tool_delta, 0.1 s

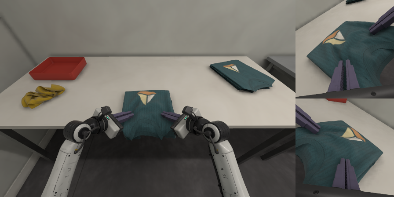R 85 475 359, -50 55 67, 71 -18 68, 2. L -90 475 359, 50 55 67, 71 18 -68, 8. Base. Head 0 45. Camera 1305, 0 71 71, 100 0 0

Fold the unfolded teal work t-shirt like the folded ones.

R498497498500500500507 L499502499500500500501 E500500
